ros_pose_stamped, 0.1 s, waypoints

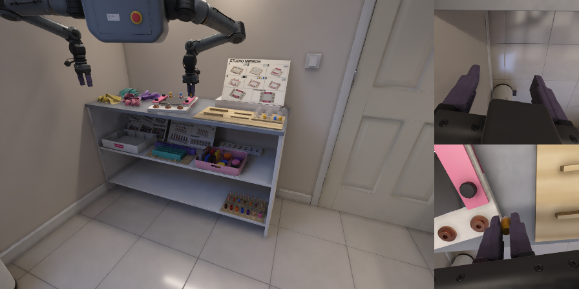R 271 -234 936, 0 0 -100, -30 -95 0, 15. L 301 450 991, 0 0 -100, -53 -85 0, 76. Base. Camera -1108 -375 1239, 90 -2 -44, -2 -100 1
right_pose: {position: {x: 0.2708, y: -0.2342, z: 0.9359}, orientation: {x: -0.988, y: 0.152, z: 0.001, w: 0.001}}
right_gripper: {position: 0.0148}
left_pose: {position: {x: 0.3007, y: 0.4501, z: 0.9912}, orientation: {x: -0.961, y: 0.277, z: 0.000, w: 0.001}}
left_gripper: {position: 0.0764}
base: {forward: 0.0000, left: 0.0000, turn_left: 0.000}

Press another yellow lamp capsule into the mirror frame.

right_pose: {position: {x: 0.2911, y: -0.1357, z: 0.9359}, orientation: {x: -1.000, y: 0.025, z: 0.000, w: 0.000}}
right_gripper: {position: 0.0000}
left_pose: {position: {x: 0.3009, y: 0.4501, z: 0.9915}, orientation: {x: -0.961, y: 0.277, z: -0.002, w: 0.000}}
base: {forward: 0.0001, left: 0.0000, turn_left: 0.000}
